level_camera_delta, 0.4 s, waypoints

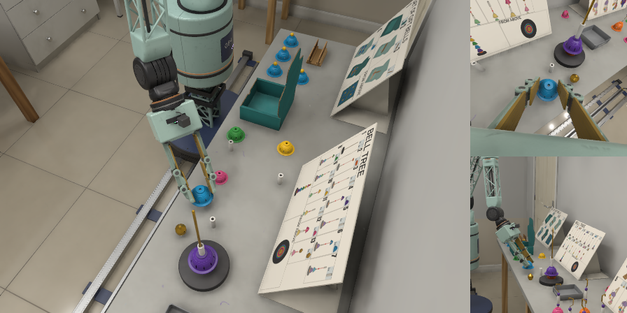R -104 864 538, 30 77 -57, -88 0 -47, 51. Base. Camera 935, -1 80 60, 100 1 0

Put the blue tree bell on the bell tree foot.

R496360439501500500487
